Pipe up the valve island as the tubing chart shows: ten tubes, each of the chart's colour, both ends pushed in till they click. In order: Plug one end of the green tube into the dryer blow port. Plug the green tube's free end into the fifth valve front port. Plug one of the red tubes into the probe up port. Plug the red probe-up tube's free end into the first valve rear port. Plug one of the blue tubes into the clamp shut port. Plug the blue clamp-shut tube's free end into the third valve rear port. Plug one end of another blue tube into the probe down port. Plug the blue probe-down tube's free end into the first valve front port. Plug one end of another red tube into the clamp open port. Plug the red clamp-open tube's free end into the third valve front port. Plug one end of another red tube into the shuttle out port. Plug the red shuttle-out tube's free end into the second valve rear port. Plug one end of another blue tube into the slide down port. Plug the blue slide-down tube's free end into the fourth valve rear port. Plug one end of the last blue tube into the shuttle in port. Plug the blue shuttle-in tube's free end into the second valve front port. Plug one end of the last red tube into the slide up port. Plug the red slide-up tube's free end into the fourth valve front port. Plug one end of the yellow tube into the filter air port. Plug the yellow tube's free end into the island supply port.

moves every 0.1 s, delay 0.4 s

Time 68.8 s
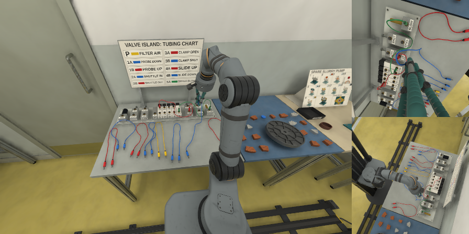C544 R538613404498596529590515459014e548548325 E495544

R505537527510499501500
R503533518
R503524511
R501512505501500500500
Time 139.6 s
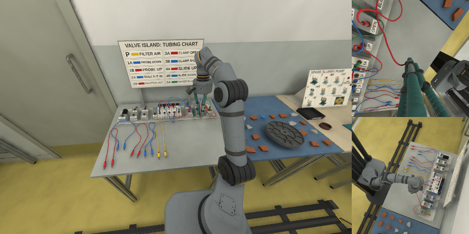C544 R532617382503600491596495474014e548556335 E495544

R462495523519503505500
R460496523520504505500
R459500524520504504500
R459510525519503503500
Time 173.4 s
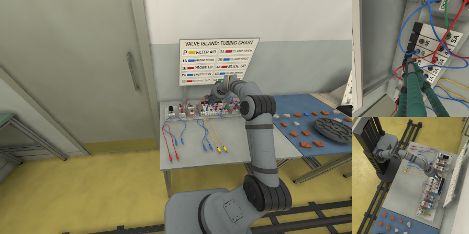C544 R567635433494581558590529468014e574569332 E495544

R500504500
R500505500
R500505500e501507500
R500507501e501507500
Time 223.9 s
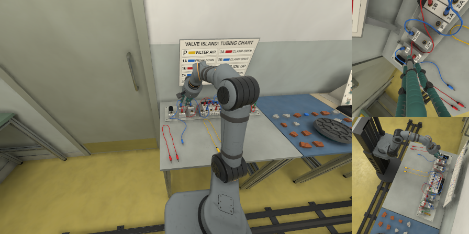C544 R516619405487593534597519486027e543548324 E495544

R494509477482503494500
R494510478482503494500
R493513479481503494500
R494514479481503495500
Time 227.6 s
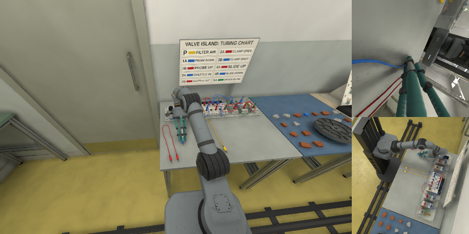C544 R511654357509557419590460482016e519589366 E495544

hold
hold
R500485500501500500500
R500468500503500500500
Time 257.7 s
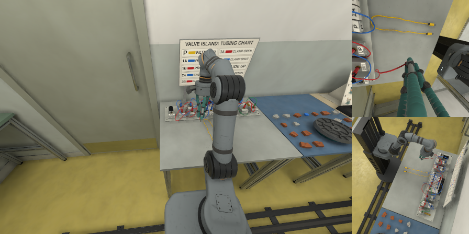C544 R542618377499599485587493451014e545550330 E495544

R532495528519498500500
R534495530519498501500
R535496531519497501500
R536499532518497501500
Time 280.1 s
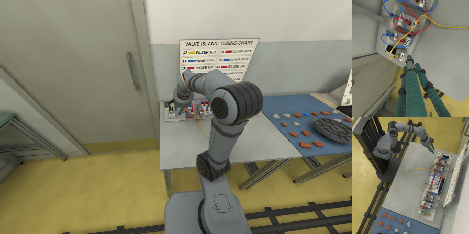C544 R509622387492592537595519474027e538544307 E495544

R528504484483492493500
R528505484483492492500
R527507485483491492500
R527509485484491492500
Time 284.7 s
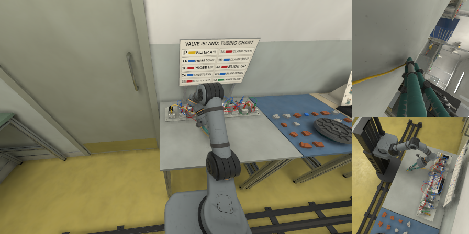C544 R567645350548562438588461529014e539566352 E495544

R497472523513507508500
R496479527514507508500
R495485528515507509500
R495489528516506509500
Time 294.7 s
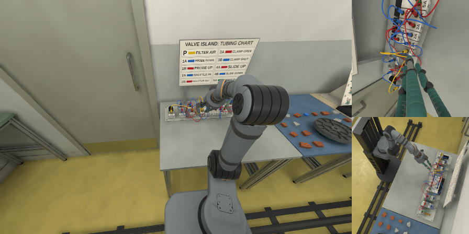C544 R549624394500584555586528457028e545543298 E495544

R488505466493516502500
R489505468493514502500
R491505473494510501500e478501490
R494504482496506501500e476500493
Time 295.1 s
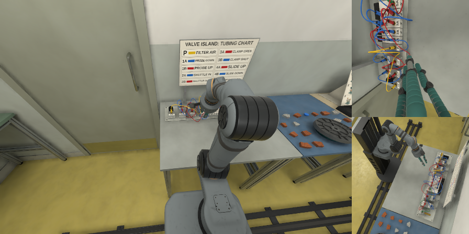C544 R544625379511589543572523435028e534544290 E495544

R496502491498503500500e486499498
R500501498e496499501
hold
hold
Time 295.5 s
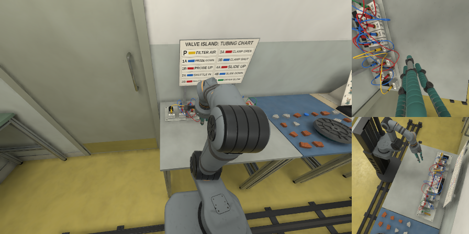C544 R540626368514592536561520424028e526545285 E495544

hold
R500500500500500500540
R500500500500500500540
R500500500500500500540
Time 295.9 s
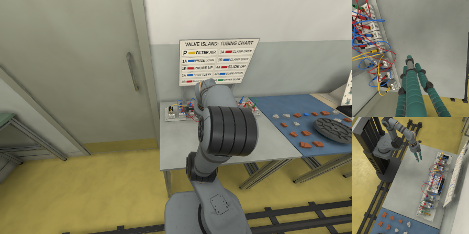C544 R540627367515593534560519422028e525545285 E495544

R500500500500500500540
R500500500500500500539
hold
hold
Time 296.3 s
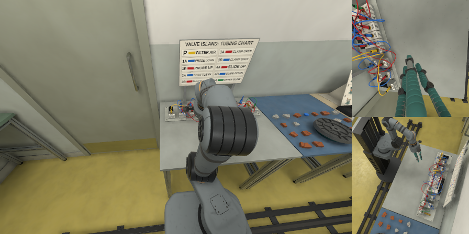C544 R540627367515593534560519422037e525545285 E495544

hold
hold
hold
hold
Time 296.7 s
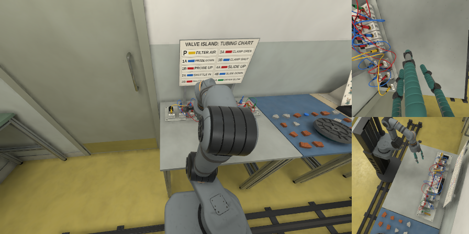C544 R540627367515593534560519422077e525545285 E495544

hold
hold
hold
hold
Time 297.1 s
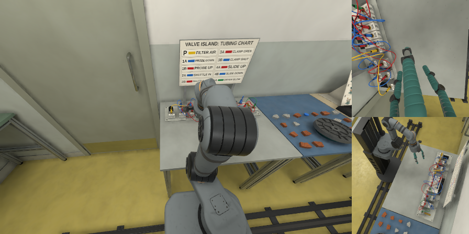C544 R540627367515593534560519422080e525545285 E495544

hold
hold
hold
hold
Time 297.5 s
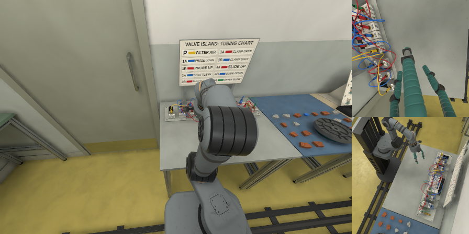C544 R540627367515593534560519422080e525545285 E495544

hold
hold
hold
hold
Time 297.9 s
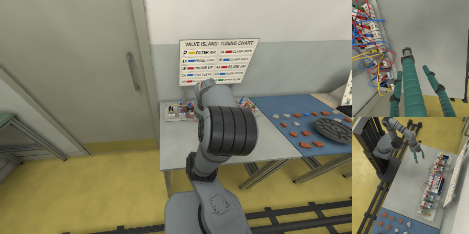C544 R540627367515593534560519422080e525545285 E495544

done
